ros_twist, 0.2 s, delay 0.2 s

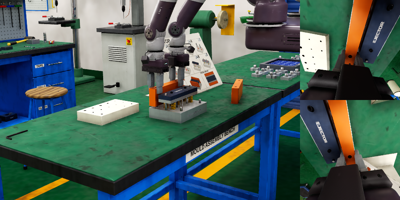R 513 -5 110, 1 0 -100, 100 -1 1, 30. L 515 147 110, 1 0 -100, -100 1 -1, 29. Base. Camera -441 1491 487, 57 -78 -25, -81 -59 -2

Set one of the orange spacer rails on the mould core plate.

right_twist: {linear: {x: -0.003, y: -0.002, z: -0.004}, angular: {x: 0.00, y: 0.00, z: 0.00}}
right_gripper: {position: 0.000}
left_twist: {linear: {x: 0.003, y: 0.001, z: -0.003}, angular: {x: 0.00, y: 0.00, z: 0.00}}
left_gripper: {position: 0.020}
cmd_vel: {linear: {x: 0.000, y: 0.000}, angular: {z: 0.00}}
